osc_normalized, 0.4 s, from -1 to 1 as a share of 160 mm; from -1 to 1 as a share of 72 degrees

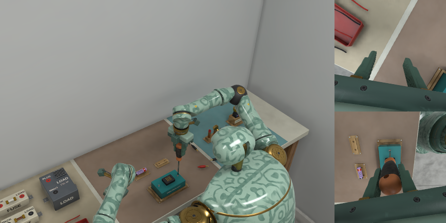R 438 -41 220, 0 0 -100, -100 -6 0, 33. L 489 303 136, 34 5 -94, 16 -99 0, 55. Base. Camera -365 853 1373, 56 -56 -61, -70 -72 2

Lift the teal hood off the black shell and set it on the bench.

[0.005, 0.012, -0.001, -0.003, -0.005, -0.688, 1.00, 0.000, 0.000, 0.000, 0.000, 0.000, 0.000, -0.01, 0.000, 0.000, 0.000]
